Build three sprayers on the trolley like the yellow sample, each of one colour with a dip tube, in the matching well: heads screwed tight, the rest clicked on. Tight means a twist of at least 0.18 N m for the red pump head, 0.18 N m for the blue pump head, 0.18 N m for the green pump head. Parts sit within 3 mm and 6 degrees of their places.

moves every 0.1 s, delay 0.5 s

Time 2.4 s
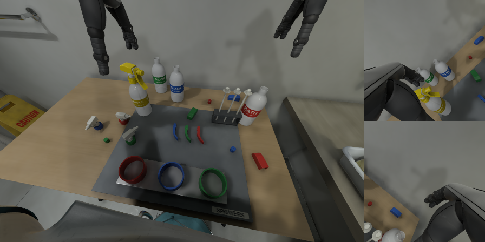C552 R563528333500600500521500598096t515488623i521606624m504606625e600529276 L466529317500600500479500402096t515512623i521394624m504394625e400519302

hold
R500500499501499500500 L500501503500501500500
R500500498501497500500e505499496 L501502507501502500500e495501497
R499500495502494500500e510498492 L502505516503505499500e490502494
R498499492504492500500e515497488 L504508525504509498500e485504491
R499500493504493500500e514500489 L504511532505511497500e485508492
Re507500494 L504511534505511497500
R500501502499501500500e500495499 L503509528505509498500
R501500506496507500500e497488500 L502507519503507499500
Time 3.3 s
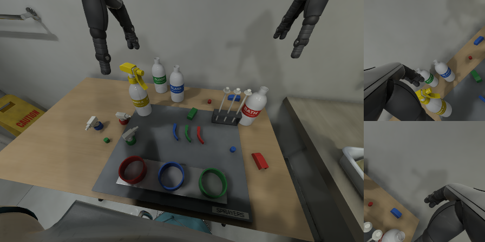C552 R563529333500600501518499598096t515488623i521606624m504606625e601529276 L467530319500600501477501403096t515512623i521394624m504394625e399519302

R501500507496508500500e495484501 L501504510502504499500
R501499506497507500500e497489500 L500501504
Re498494500
hold
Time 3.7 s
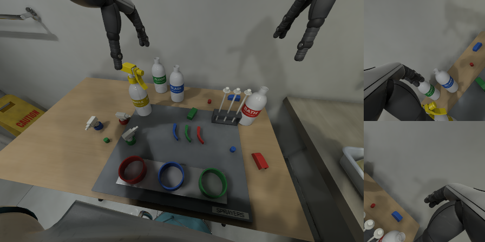C552 R563528331500600505510495599096t515488623i521606624m504606625e606529272 L469534332504600507463508407096t515512623i521394624m504394625e394522299

hold
hold
hold
L500499500
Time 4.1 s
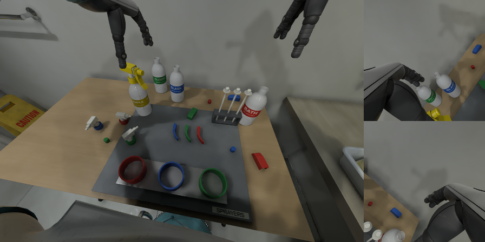C552 R563528333500600500520500598096t515488623i521606624m504606625e604523272 L469535336505599509459510410096t515512623i521394624m504394625e393525299

R500495500e497499501 L500495499e503500503
R500487499e494495502 L500488499e505498503
R499480498e492489501 L500481499e507493502
R500474498e491484500 L500475498e508487501
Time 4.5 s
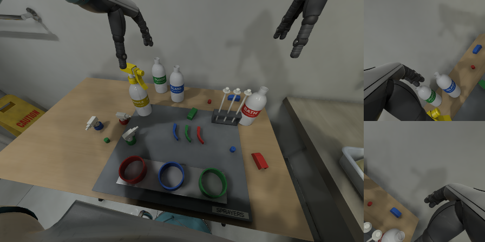C552 R563529333500600500521500598096t515488623i521606624m504606625e604523272 L469535336505599509459511410096t515512623i521394624m504394625e393525299

R500475499e491483499 L500474499501500500500e507485500
R500477500e492483498 L500477500e506484499
R499479501e493482497 L500479500e504484498
R500479500e494482497 L500479500e504483497
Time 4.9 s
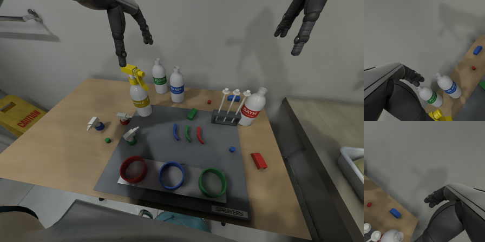C552 R564527334500600500520500598096t515488623i521606624m504606625e603525273 L469534337505599509459511410096t515512623i521394624m504394625e394527301

R500479500e495482497 L500479500e504483497
R500481500e495483497 L500481501e504484497
R500481501e495483497 L500480501e504484498
R500481501e495484498 L500482500e504485497
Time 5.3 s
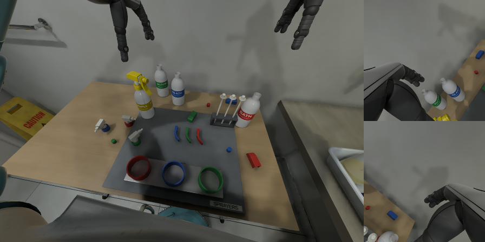C552 R564526338500600500520500598096t515488623i521606624m504606625e600527277 L470532341505599510459511410096t515512623i521394624m504394625e398530305

R500481500e494484498 L500481500e504484498
R500482501e494484498 L500481501e504485498
R501482501e494485498 L500481501499500500500e505485499
R501485501e494488499 L501485501e505488499
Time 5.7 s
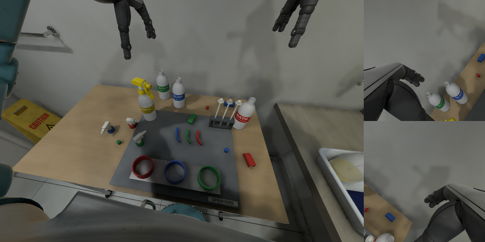C552 R565527341500600500520500598096t515488623i521606624m504606625e599528280 L471533344505599510459511410096t515512623i521394624m504394625e400532307

R500491501e494493500 L501491501e504493499
Re495499501 Le502499500
L500500501
hold
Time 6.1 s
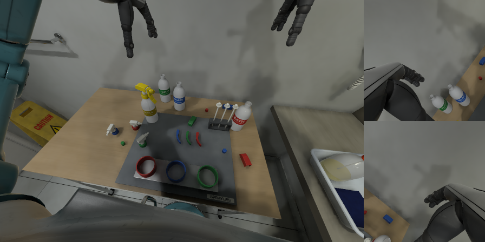C552 R566527345500600500520500598096t515488623i521606624m504606625e597529282 L471533347505599510459511410096t515512623i521394624m504394625e402534309

L500499500
hold
Rt500501501i500499501m500498500
R501505501500499500500t500507501i500493501m500493500e504501498
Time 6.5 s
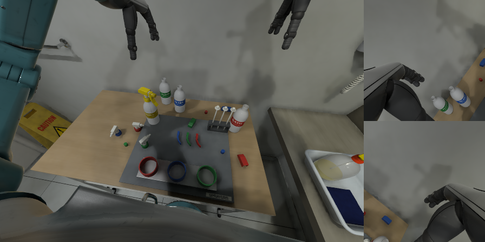C552 R566530347500600500520500598096t515488623i521606624m504606625e595532284 L472536350506599509459511410096t515512623i521394624m504394625e404537311

R502512501500497500500t500511501i500488501m500488500e511503494
R504526501500492500500t500515501i500486501m500488500e520509488
R505538502500488501500t500513500i500488500m500488500e523520485
R506548502499486501500t500512500i500489500m500488500e521529485
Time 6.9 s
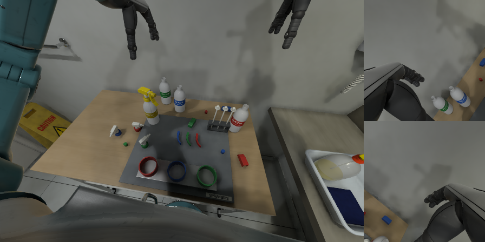C552 R566529347500600500520500598096t515488623i521606624m504606625e595532284 L472536349505599509459511410096t515512623i521394624m504394625e404537311

R507553503499485500500t500506500i500491500m500488500
R507554503500484500500t500507500i500496500m500495500
R507553503501484501500t500502500m500499500
R507553503500484501500t500513499i500494499m500498499
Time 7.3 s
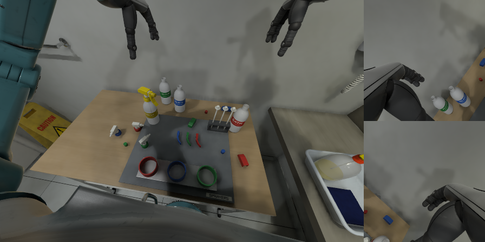C552 R567537347501600500513500599077t515501624i521592626m504594625e599534281 L472536349506599509459511410096t515512623i521394624m504394625e404537311

R507553503500484500500t500502500i500498500m500498500
R507551503500484500500t500509499i500493499m500495499
R507548502500486500500t500496500i500502500m500499500
R505537502500489500500
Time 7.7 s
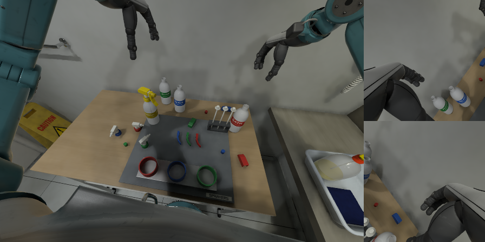C552 R570559348500600500491500600057t515511624i521582626m504583625e607547275 L472536349506599509459511410096t515512623i521394624m504394625e404537310

R503525501500493500500
R501512501500496500500
hold
R500501500
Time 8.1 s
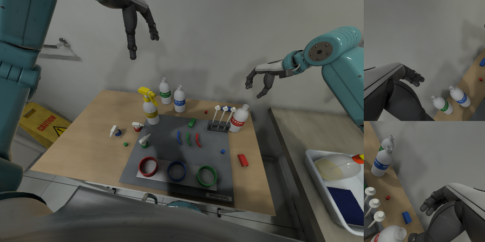C552 R573580349500600500468500595046t515518624i521578625m504580625e610559268 L472536349506599509459511410096t515512623i521394624m504394625e404537311

hold
hold
R500505500t500505500i500495500m500496500
R499512500
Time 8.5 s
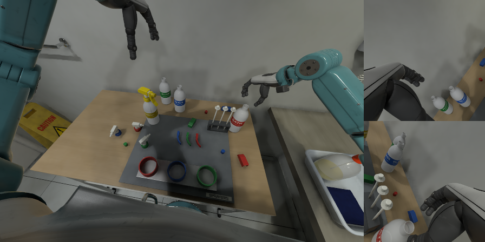C552 R574589350500600500459500591052t515514624i521581625m504580625e610564266 L472536349505599509459511410096t515512623i521394624m504394625e404537311

R499521499i500495500m500496500
R499525500501500500500t500504500i500496500m500496500
R500523500t500503500i500496500m500496500
R500516500t500503500i500496500m500496500
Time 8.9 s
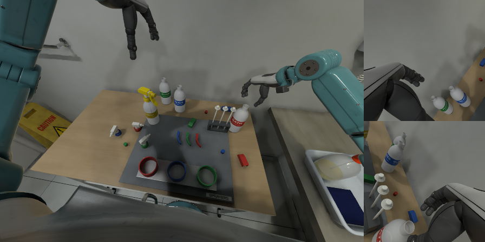C552 R574590350500600500460500591052t515513624i521581625m504580625e610564266 L472536349505599509459511410096t515512623i521394624m504394625e404537311

R500508500t500503500i500496500m500496500
R500503500t500503500i500496500m500496500
Rt500504500i500496500m500496500
Ri500496500m500496500
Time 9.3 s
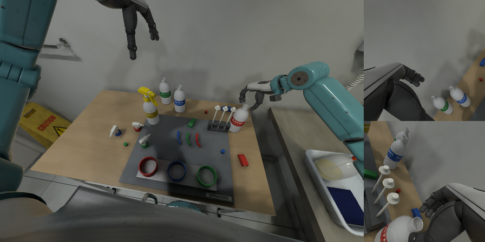C552 R574598350500600500460500591041t515519624i521575625m504575625e610567264 L472536349505599509459511410096t515512623i521394624m504394625e404537311

Rt500504500i500496500m500496500
Ri500496500m500496500
Rt500504500i500496500m500496500
Rt500504500i500496500m500496500
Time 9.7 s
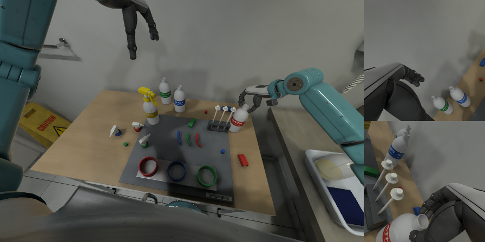C552 R574601350500600500460500591033t515522624i521570625m504570625e610569263 L472536349505599509459511410096t515512623i521394624m504394625e404537311

Ri500496500m500496500
Rt500499500i500501500m500496500
Rt500503499i500498499m500501500
Rt500511497i500494498m500499499
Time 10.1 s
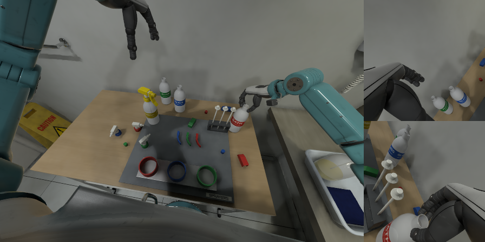C552 R574601350500600500460500591025t516526624i521565625m504565625e610569263 L472536349505599509459511410096t515512623i521394624m504394625e404537311

Rt501516496i500491497m500498498
Rm500496499
R500498500t502512497i499491498m500496499
R500494500t502512497
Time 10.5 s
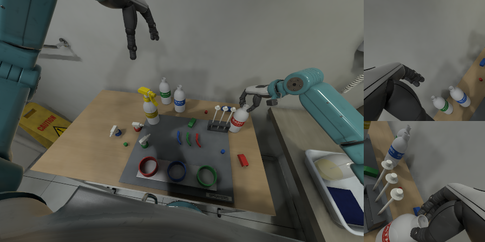C552 R574601350500600500460500591022t515526625i521564625m504562625e610569263 L472536349505599509459511410096t515512623i521394624m504394625e404537311

R500485499i499491497m500495498
R500473498t502513497i499490497
R499461496t502514496
R498453494
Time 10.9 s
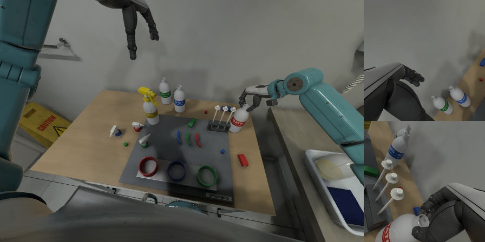C552 R574601350500600500460500591019t515529624i522563625m504563625e610569263 L472536349505599509459511410096t515512623i521394624m504394625e404537311

R498449490t502515496
R497451484i500490496
R496461475i500489496
R493476463t502517495i499488496m501495498
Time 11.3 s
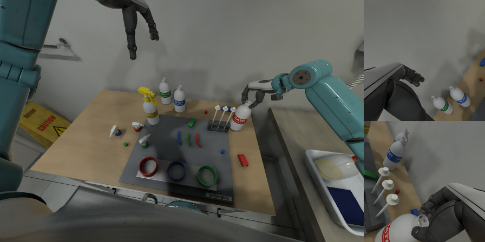C552 R574593349500600500460500591019t515529624i521562625m504562625e610567264 L472536349505599509459511410096t515512623i521394624m504394625e404537311

R492489454t503518494
R492497450t503519494i499487496m501494498
R492500455
R494502468
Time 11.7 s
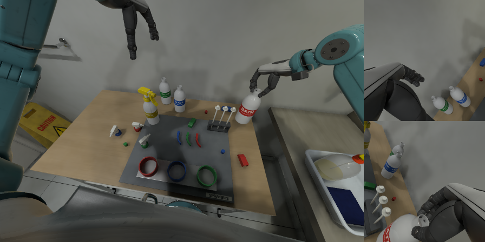C552 R572573344500600501460500591018t515529624i521562625m504562625e612559266 L472536349505599509459511410096t515512623i521394624m504394625e404537311

R496502482
R498501492
hold
hold
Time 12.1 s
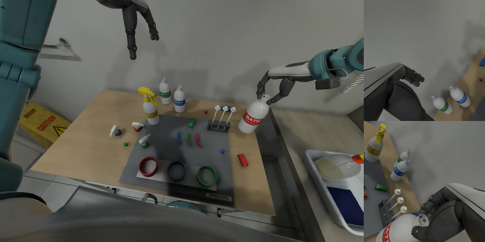C552 R569569325500600501460499592018t515530624i521562625m504562625e619558258 L472536349506599509459511410096t515512623i521394624m504394625e404537311

hold
B500501504
B498505515
B496512532
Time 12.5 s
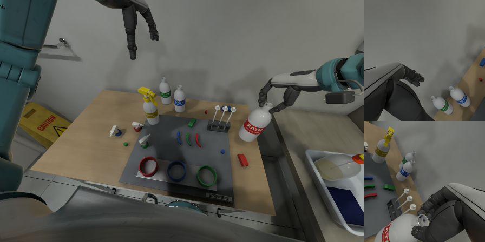C552 R568569318500600501460500591018t515530624i522562625m505562625e622558252 L472536349506599509459511410096t515512623i521394624m504394625e404537311

B493517549
B492521560
B491522563
B491521560
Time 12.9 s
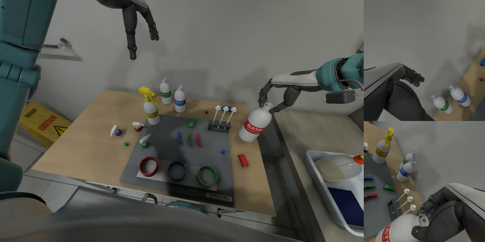C552 R568569318500600500460500591018t515530624i522562625m505562625e622558252 L472536349505599509459511410096t515512623i521394624m504394625e405537311

B493518552
B495513539
B497507522
hold
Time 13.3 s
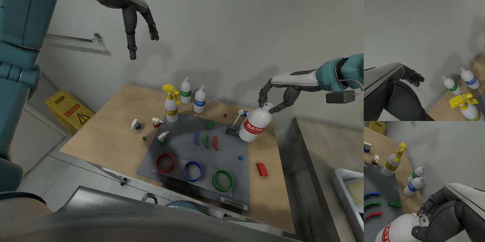C552 R568569318500600500459500591018t515530624i522562625m505562625e624558249 L472536349505599509459511410096t515512623i521394624m504394625e408537313

R502501500500500501500
hold
R500500500
hold
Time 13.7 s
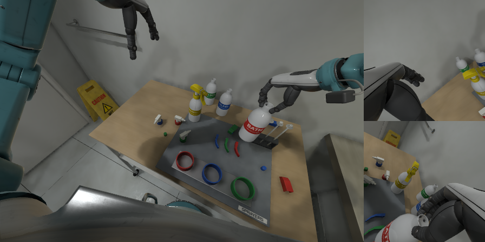C552 R568569318500600500460500591018t515530624i522562625m505562625e623558251 L472536349506599509459511410096t515512623i521394624m504394625e406537311

hold
hold
hold
Rt504518494m500493497
